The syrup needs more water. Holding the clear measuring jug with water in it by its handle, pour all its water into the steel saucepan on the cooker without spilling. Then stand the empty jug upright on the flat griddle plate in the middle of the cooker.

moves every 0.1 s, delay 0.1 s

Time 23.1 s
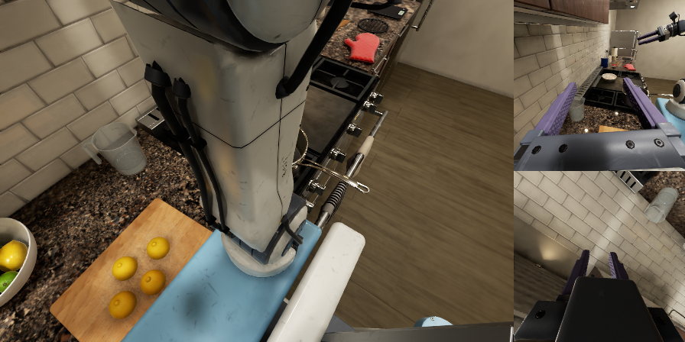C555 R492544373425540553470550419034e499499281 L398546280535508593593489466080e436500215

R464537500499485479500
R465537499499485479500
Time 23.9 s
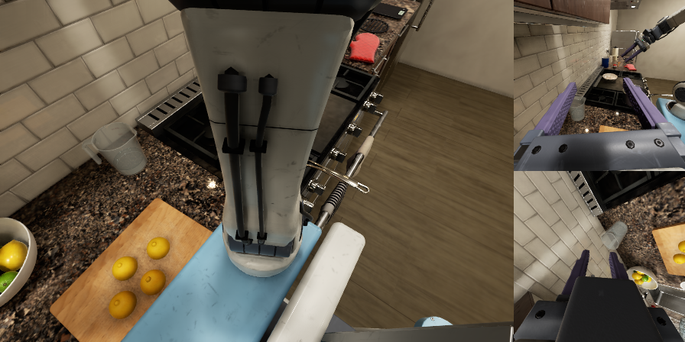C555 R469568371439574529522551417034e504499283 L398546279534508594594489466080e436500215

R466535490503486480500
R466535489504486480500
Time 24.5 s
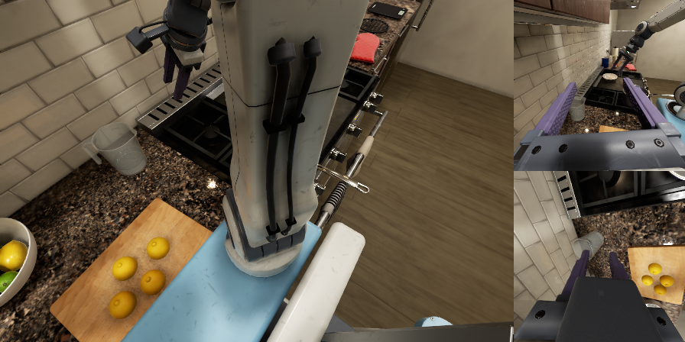C555 R452585366461589523557543430034e504498290 L398546279534508594594490466080e436500215

R459530486508483484500
R457529485508482484500
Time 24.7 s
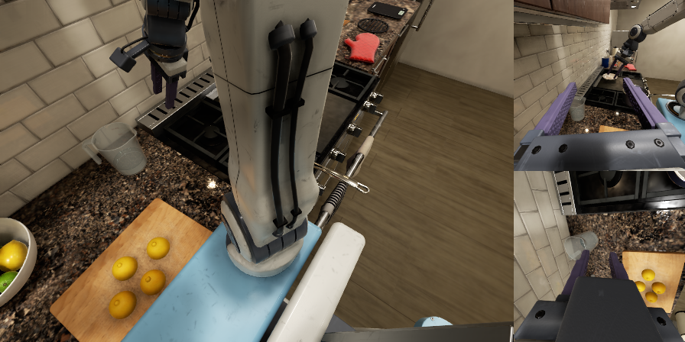C555 R447589364466591523565540436034e503499292 L398546279534508594594490466080e436500215

R455529484508482485500
R453529484509481485500
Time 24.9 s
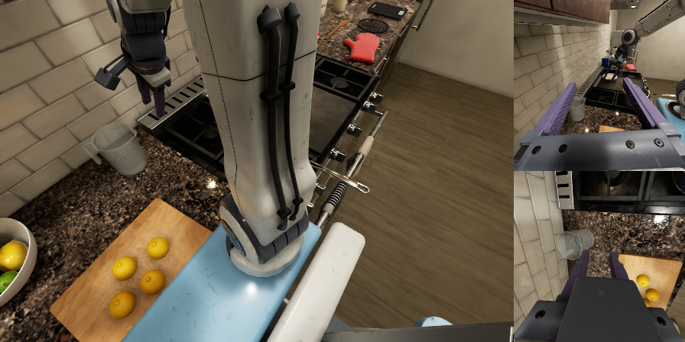C555 R438595361474593524577536447034e497499297 L398546279534508594594490466080e436500215

R452529484509481486500
R451529485510481486500
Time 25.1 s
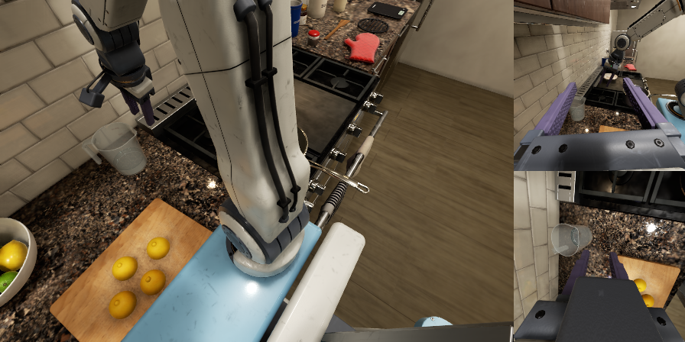C555 R430599359479594527585531457034e490501301 L398546279534508594594490467080e436500215

R449529487511482487500
R447530488512482487500
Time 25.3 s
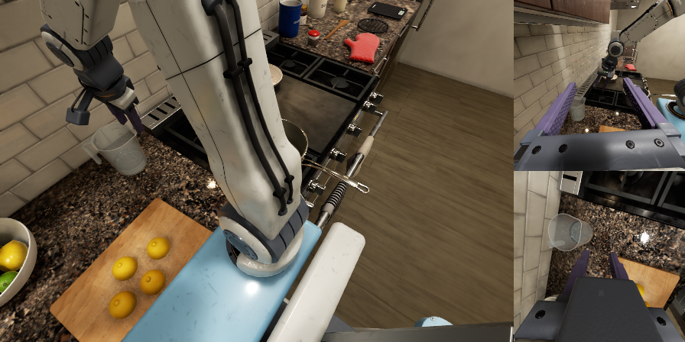C555 R422604357484594530591526468034e483503303 L398546279534508594594490467080e436500215

R445530491512483487500
R442530494513483488500
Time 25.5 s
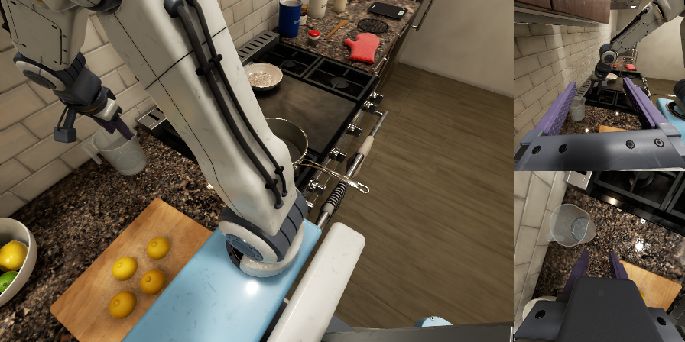C555 R413609355488593535595521479034e473506305 L398546279534508594594490467080e436500215

R439529498514484488500
R436529501514484489500
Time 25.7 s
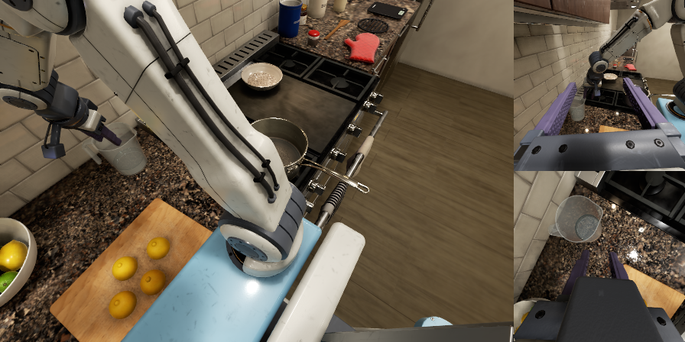C555 R404614355491591541598515489034e463511306 L398546279534508594594489467080e436500215

R435528504513485489500
R434528506511486489500
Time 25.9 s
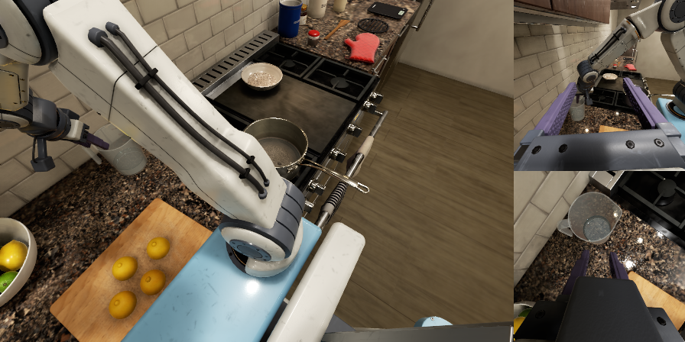C555 R393619355493588547600509498034e453519306 L398546279534508594594489467080e436500215

R437527508508487490500
R443525508504488491500
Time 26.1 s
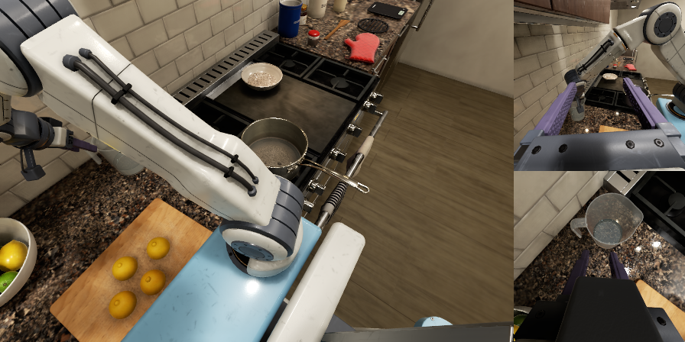C555 R383623356495586551600502506034e444527306 L398546279534508594594490467080e436500215

R454520507501490493500
R465514505499492495500 L501499500
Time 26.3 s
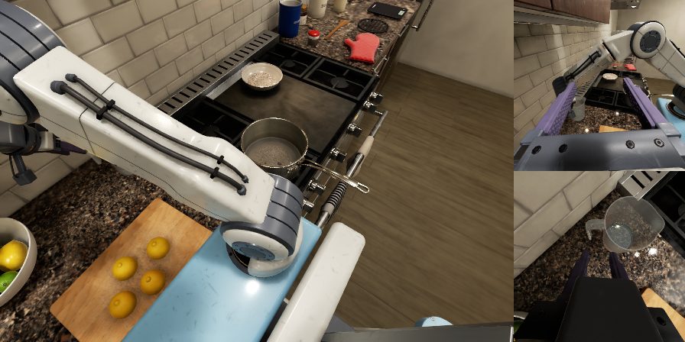C555 R374627358496586551599497512034e438536307 L398546280534508594594489467080e436500215

R477509503498494498500
hold
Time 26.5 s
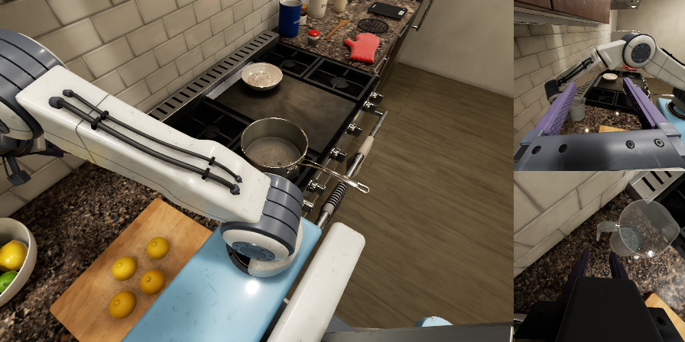C555 R370628358496586551599495515034e436539308 L398546279534508594594489467080e436500215

hold
hold
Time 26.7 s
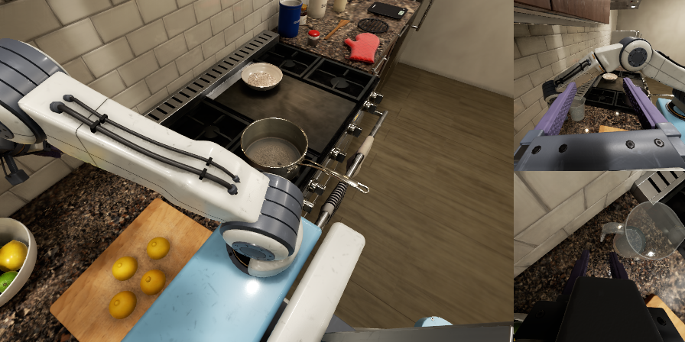C555 R369629358495587550598496517034e435541308 L398546279534508594594489466080e436500215

L500500500
hold
R500501501
R501506506
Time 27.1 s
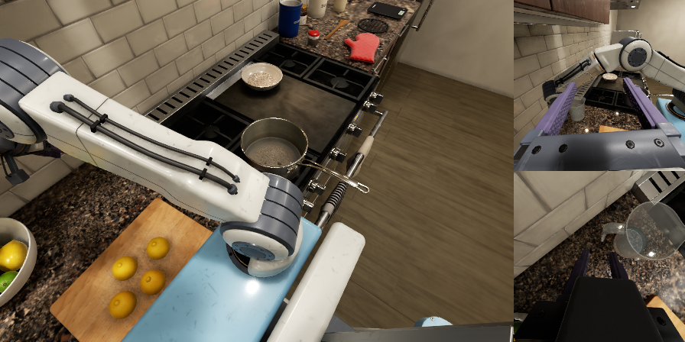C555 R368629358495587550598496517034e435541309 L398546279534508594594489466080e436500215

R502515512
R503527521
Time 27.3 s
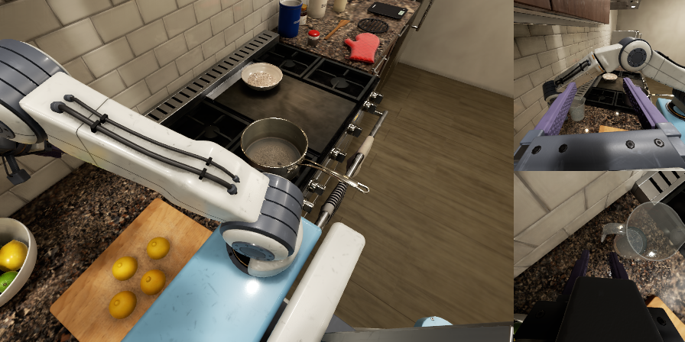C555 R369631360495587550598496517034e435542309 L398546279534508594594490466080e436500215

R503538529
R503548534
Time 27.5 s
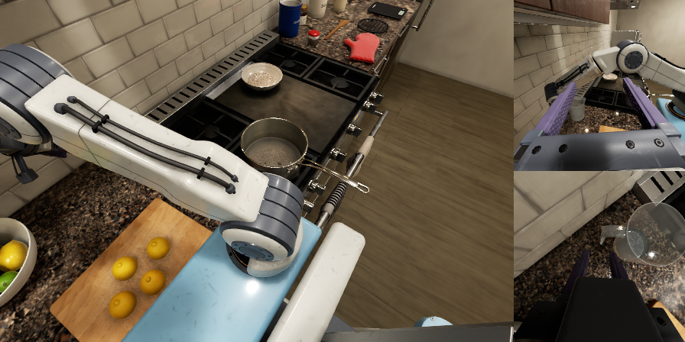C555 R369634363495587550598496517034e434544310 L398546279534508594594489466080e436500215

R501552534
R500547530
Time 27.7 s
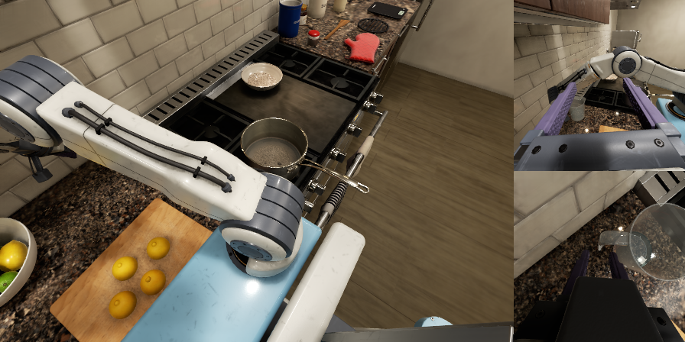C555 R370645370495587550598496517034e432552316 L398546279534508594594489466080e436500215

R499539524
R499530518
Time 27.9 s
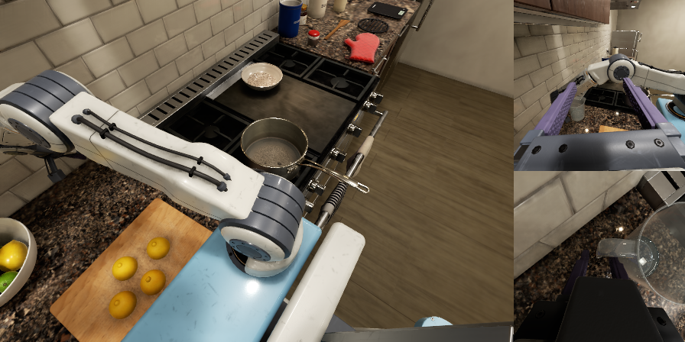C555 R369652374495587549598496517034e431559319 L398546279534508594594489466080e436500215

R499522513
R499514508
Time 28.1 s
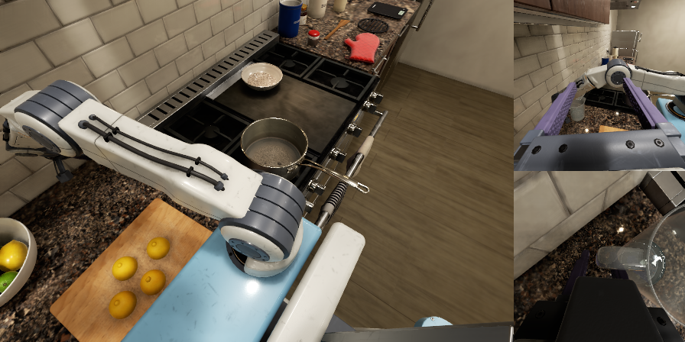C555 R369656376495587550598496517034e430563320 L398546279534508594594489466080e436500215

hold
hold
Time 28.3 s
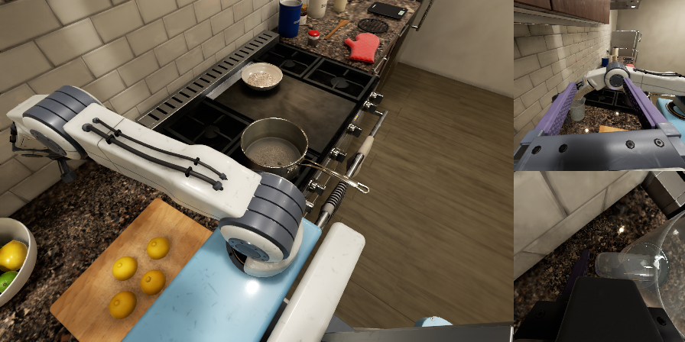C555 R369658377495587550598496517034e430565321 L398546279534508594594489466080e436500215

hold
R500500500500500500466
hold
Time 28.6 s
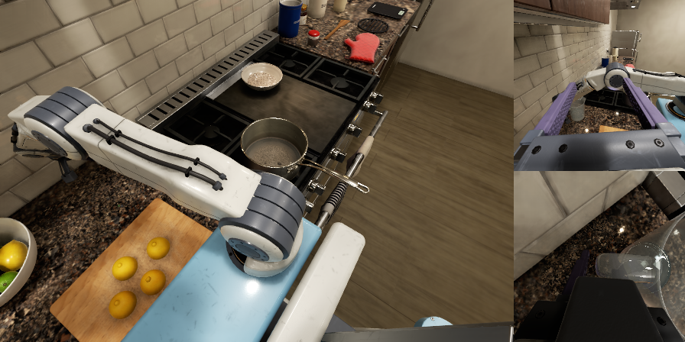C555 R369658377495587550598496517034e430565321 L398546279534508594594489466080e436500215

hold
hold
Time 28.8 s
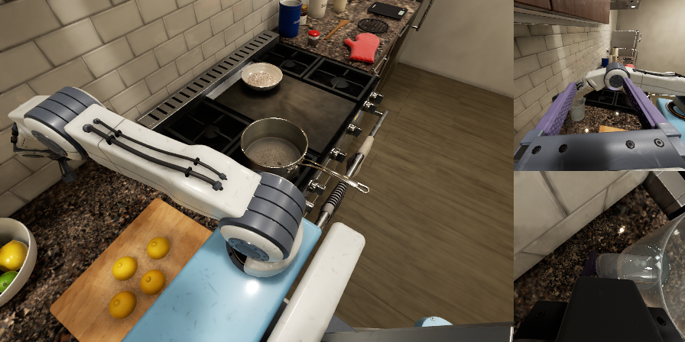C555 R369658377495587550598496517010e430565321 L398546279534508594594489466080e436500215

hold
hold
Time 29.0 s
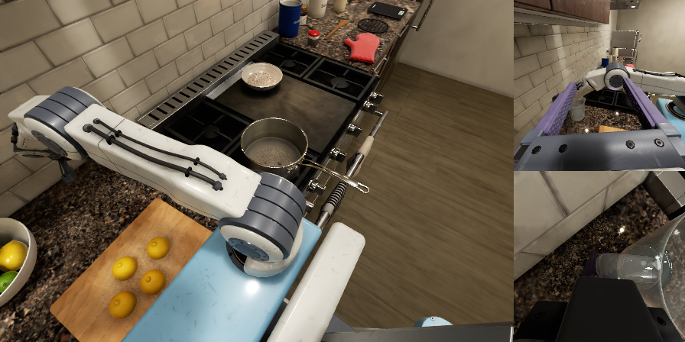C555 R369658377495587550598496517010e430565321 L398546279534508594594489466080e436500215

R501494499500498500500
R503487499500497500500
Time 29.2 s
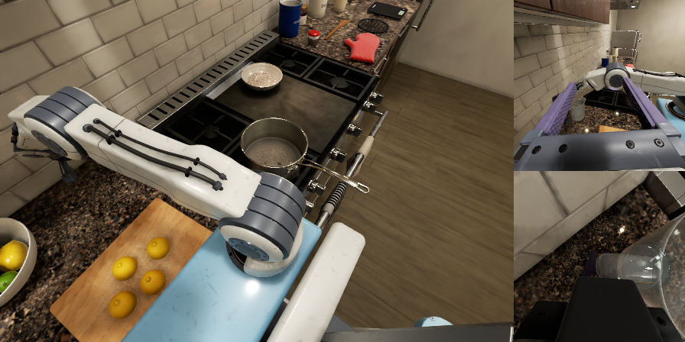C555 R369658377495587550598496517010e430564321 L398546279534508594594489466080e436500215

R510479502500496500500
R520475507501495499500
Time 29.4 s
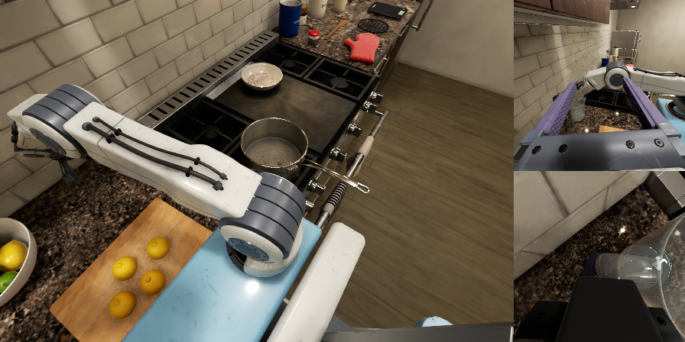C555 R369656377493587549598497519010e431560321 L398546279534508594594489466080e436500215

R532475515501495498500
R542477524500496498500
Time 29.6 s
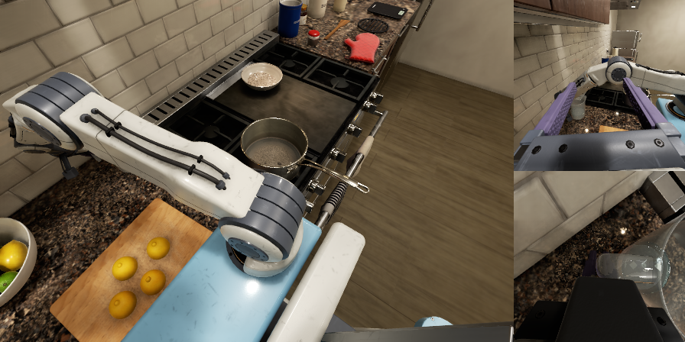C555 R372652378491586550598497522010e434554322 L398546279534508594594489466080e436500215

R549480530499497500500
R554484534499498502500
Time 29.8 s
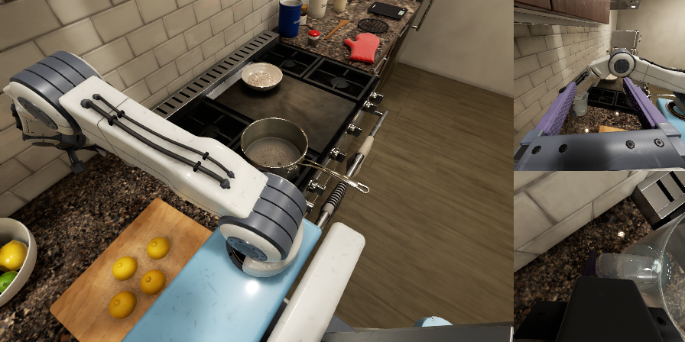C555 R379648382490586549597497524010e438547325 L398546279534508594594489466080e436500215

R557485534499498504500
R558485532498499506500
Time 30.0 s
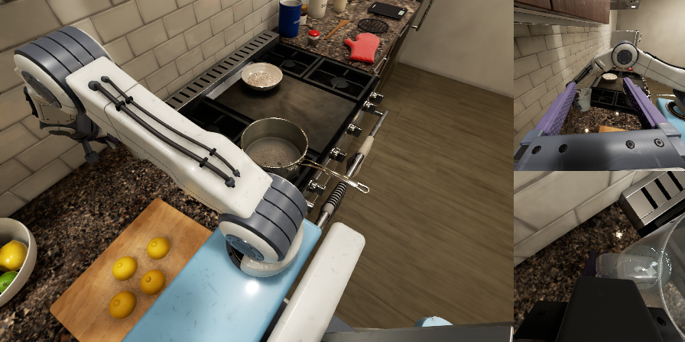C555 R386647387488587549597499526010e441544327 L398546279534508594594489466080e436500215

R559482528497500508500
R559479524496501510500
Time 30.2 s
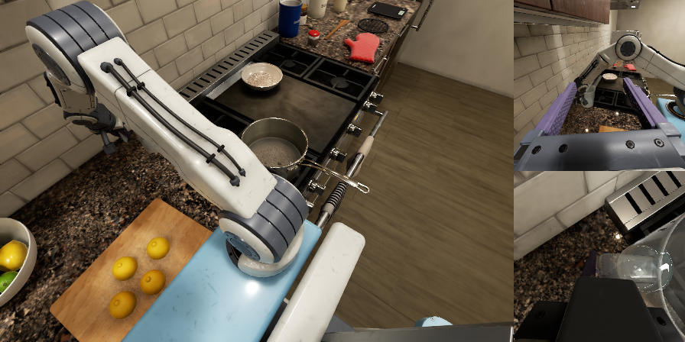C555 R397644393483587547596504527010e451536332 L398546279534508594594489466080e436500215

R559474518496502511500
R559470513496503512500
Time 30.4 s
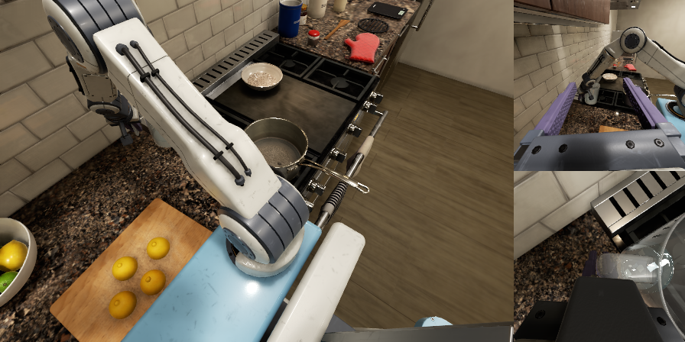C555 R407640397478586545596511526010e459530334 L398546279534508594594489466080e436500215

R558465506497505513500
R557462501497506513500
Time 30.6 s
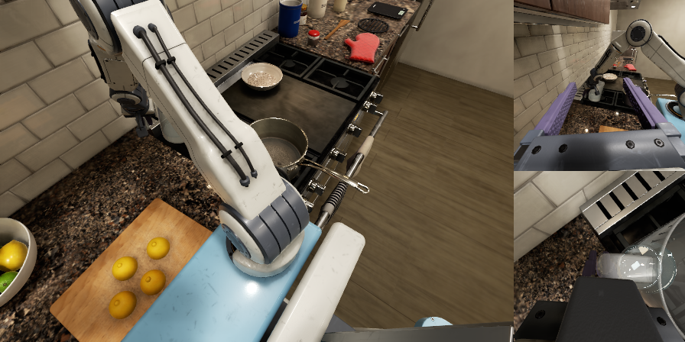C555 R416636399472585544595519524010e467524335 L398546279535508594594489466080e436500215

R555460495498507512500
R554459491498508512500
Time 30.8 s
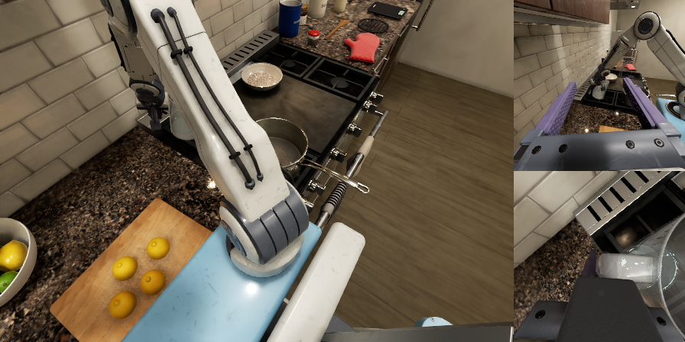C555 R425629400467583544594527520010e475518333 L398546279535508594594489466080e436500215

R553459486498508511500
R552459483498509511500
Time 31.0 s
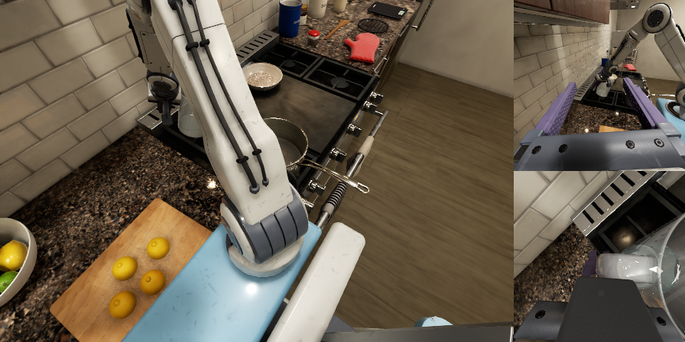C555 R432624399464582544593532517010e479515331 L398546279535508594594489466080e436500215

R550462480498510510500
R547465479499510510500
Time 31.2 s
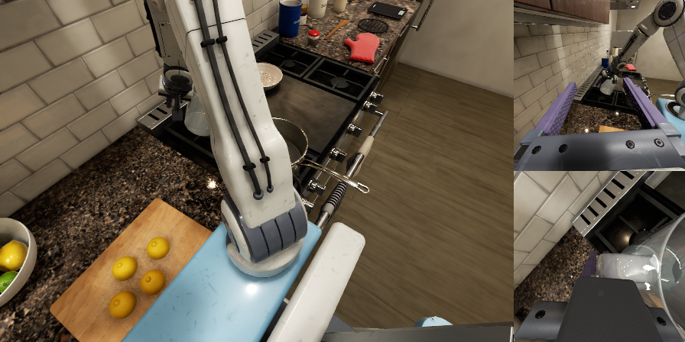C555 R442616395459579546591540511010e489507323 L398546279535508594594489466080e436500215

R541471480499509509500
R534476483500508508500
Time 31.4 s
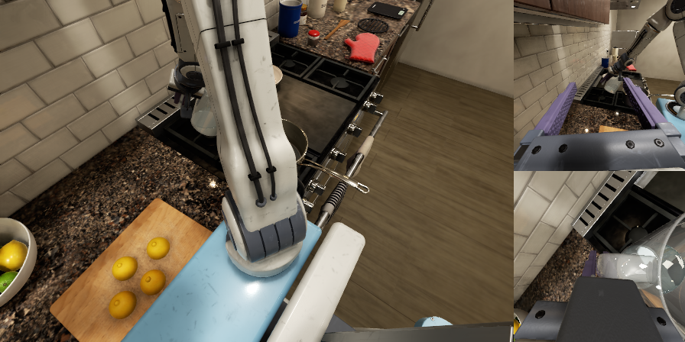C555 R448612393458578547589545507010e492505320 L398546279535508594594489466080e436500215

R525482487500506506500
R518487490500505503500
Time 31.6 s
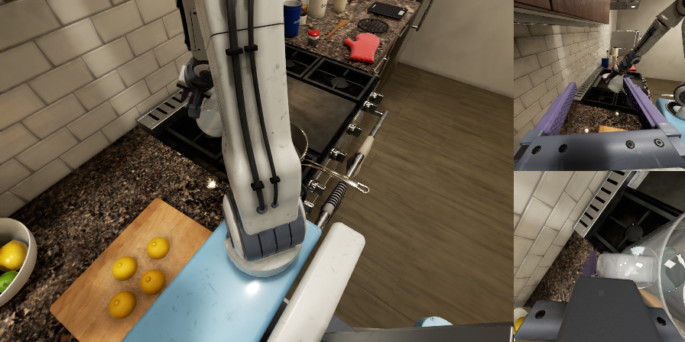C555 R455607389455575549586550502010e498502312 L398546279535508594594489466080e436500215

R511492494500503501500
hold
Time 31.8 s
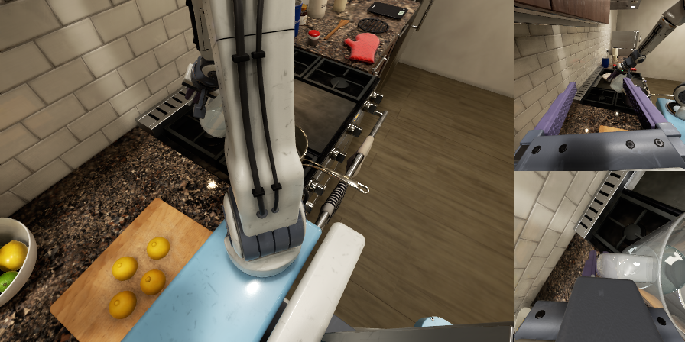C555 R458604388455574550585553499010e499501309 L398546279534508594594489466080e436500215

hold
R500499500500500500500
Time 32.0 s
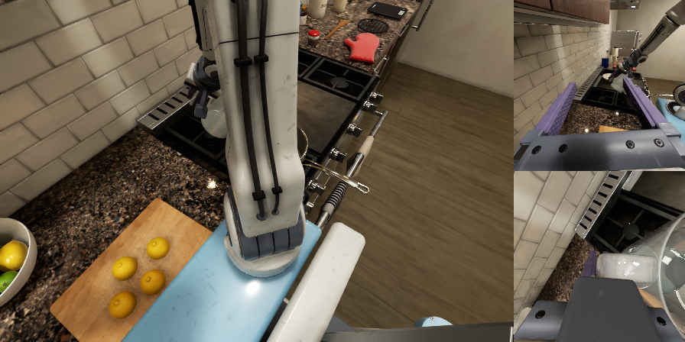C555 R459604387455574551585553499010e499501309 L398546279534508594594489466080e436500215

hold
hold
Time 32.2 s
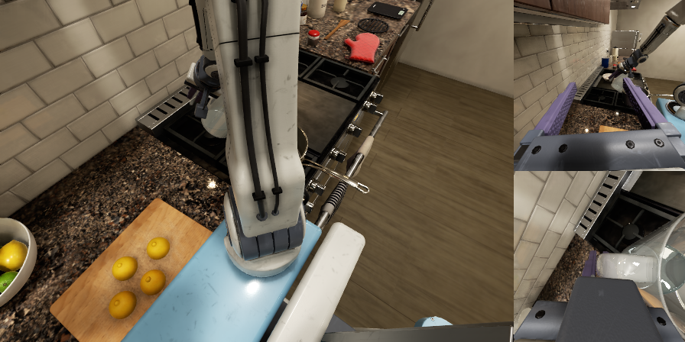C555 R459604387455573551585553499010e499501309 L398546279534508594594489466080e436500215

hold
R501499500500500502500
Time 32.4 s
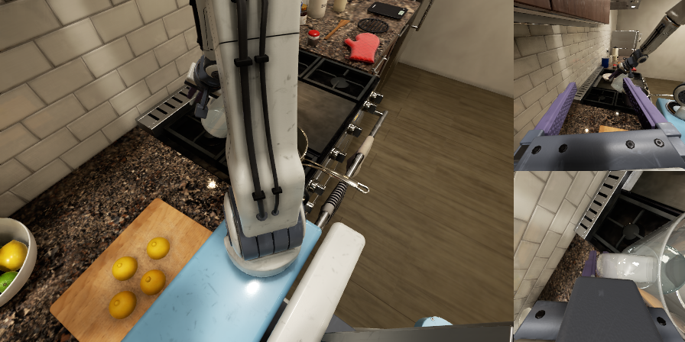C555 R459604387455573551585553499010e499501309 L398546279534508594594489466080e436500215

R502497500500500505500
R503496499500500508500
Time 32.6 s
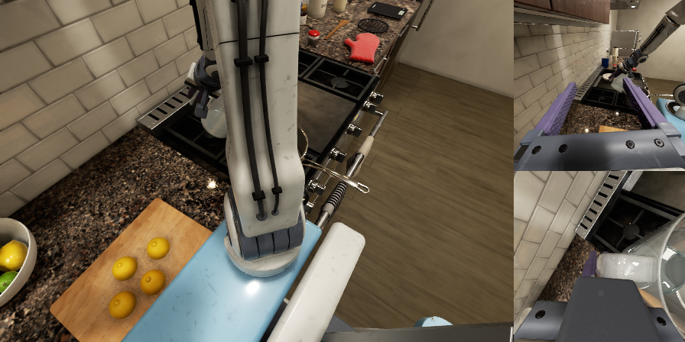C555 R459604387454573551584554499010e500501309 L398546279534508594594489466080e436500215

R504494499500500511500
R505493499500500515500
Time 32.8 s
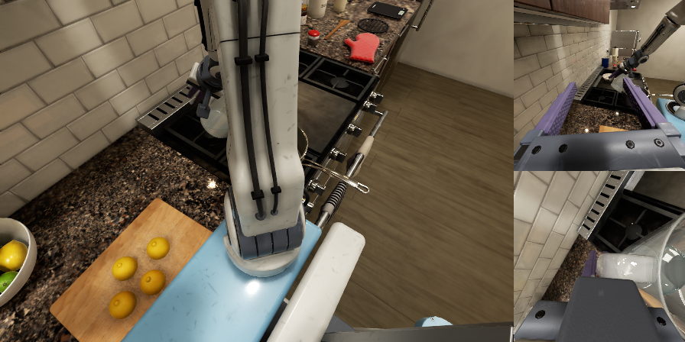C555 R459603387450570551581559499010e500501310 L398546279534508594594489466080e436500215

R507492500500500518500
R509491500501500519500
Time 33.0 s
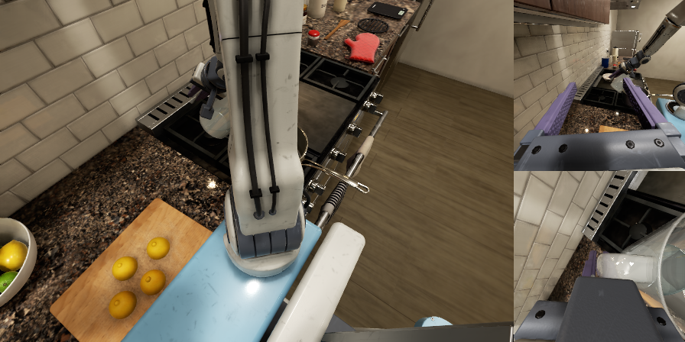C555 R460602387444565551575566499010e502502312 L398546279534508594594489466080e436500215

R511490500500500519500
R511491499500500516500
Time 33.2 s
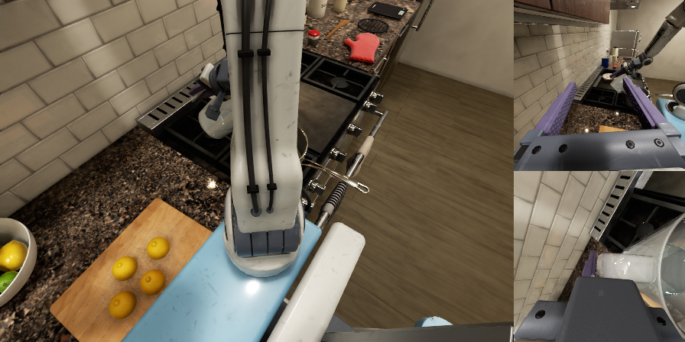C555 R461601387437558551567574499010e504503315 L398546279534508594594489466080e436500215

R510492499500500514500
R509493499500500511500
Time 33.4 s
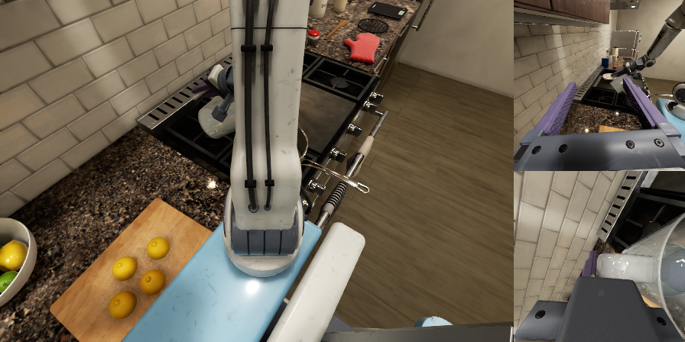C555 R463600387432553551561579499010e505503316 L398546279534508594594489466080e436500215

R508494500501500509500
R508495500500500508500
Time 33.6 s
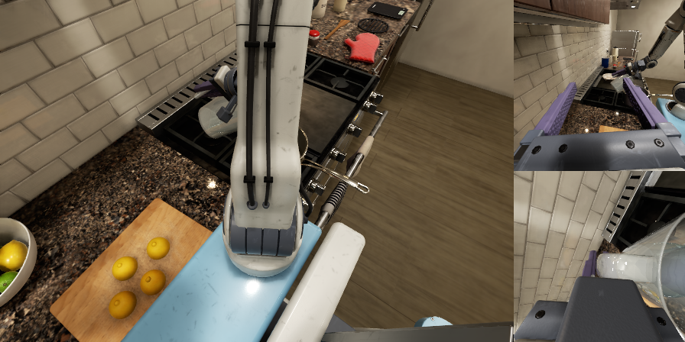C555 R464598387428547551554584499010e507504319 L398546279534508594594489466080e436500215

R508495500500500508500
R508495500500500508500
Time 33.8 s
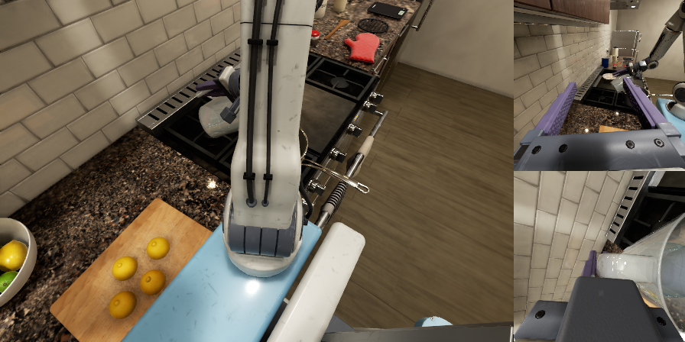C555 R465598387426544551550586499010e509505321 L398546279534508594594489466080e436500215

R508495500500500508500
R508495500500500508500
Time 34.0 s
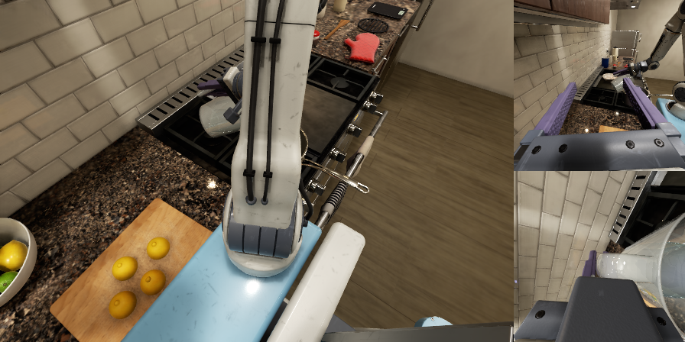C555 R467597387424540551546589499010e510506323 L398546279534508594594489466080e436500215

R509494500500500509500
R509494499500500509500
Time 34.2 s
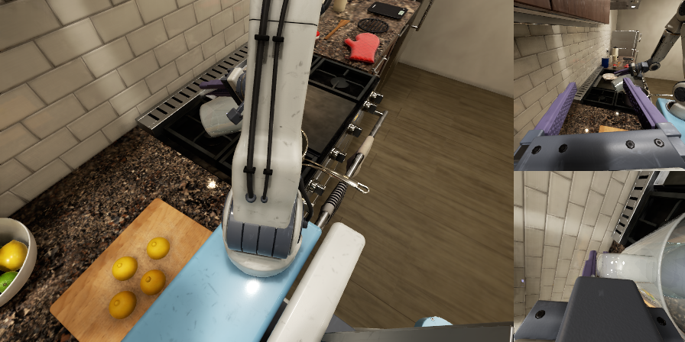C555 R468596387422536551542591499010e512507324 L398546279534508594594489466080e436500215

R509494499501500508500
R509494499500500508500
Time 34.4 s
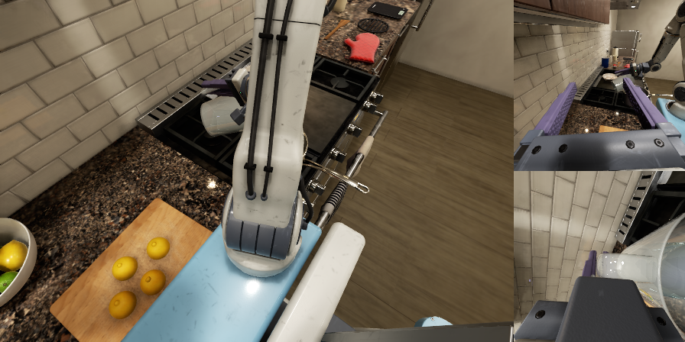C555 R469595387420532551537593499010e514508326 L398546279534508594594489466080e436500215

R510494500500500508500
R510494500500500508500
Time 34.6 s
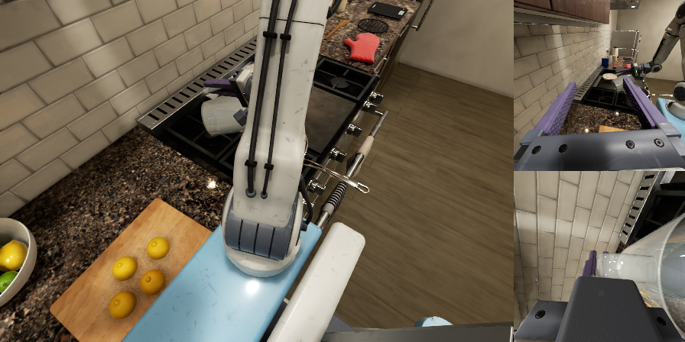C555 R471594387419528551532595500010e516509327 L398546279534508594594489466080e436500215

R511494500500500508500
R510494500500500508500
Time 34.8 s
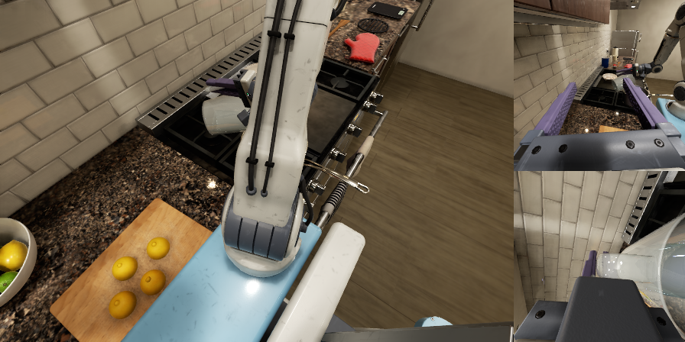C555 R473593387417524551528596500010e518510329 L398546279534508594594489466080e436500215

R511494500500500508500
R511494500501500508500
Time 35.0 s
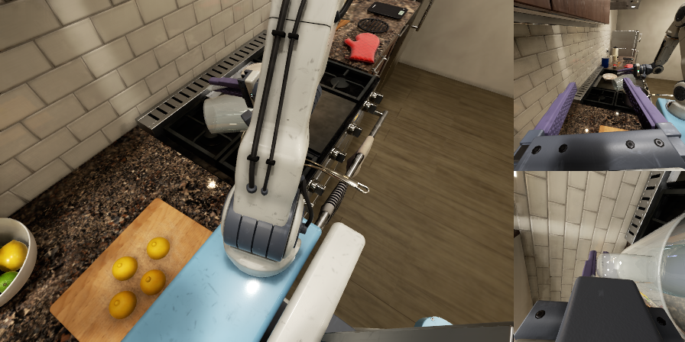C555 R474593387416520551523597499010e519511330 L398546279534508594594489466080e436500215

R511494500501500508500
R511493500500500509500
